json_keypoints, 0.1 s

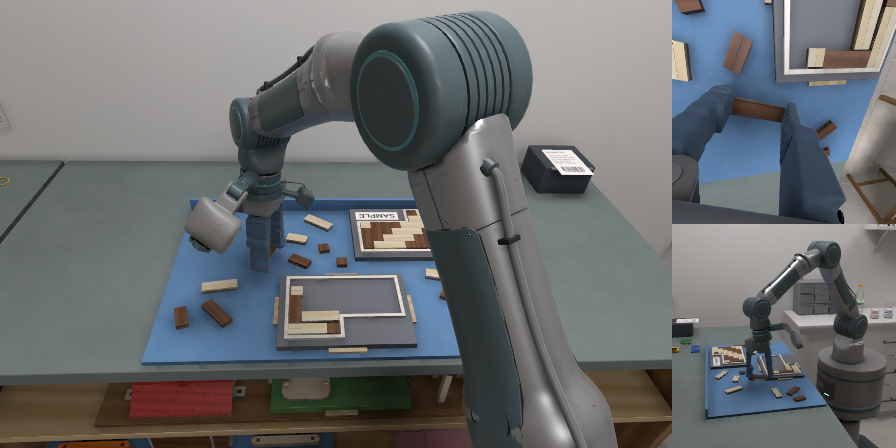R 552 172 54, -15 9 -99, -84 52 17, 60. Base. Camera -37 245 597, 75 -26 -61, -30 -95 4
{"arm": {"points": [569.2, 162.1, 172.7, 584.9, 151.8, 47.7, 518.4, 193.1, 61.2]}, "base": [0.0, 0.0, 0.000]}

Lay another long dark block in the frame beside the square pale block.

{"arm": {"points": [529.4, 139.5, 177.4, 545.4, 131.3, 52.5, 475.8, 163.8, 65.8]}, "base": [0.0, -0.2, 0.000]}
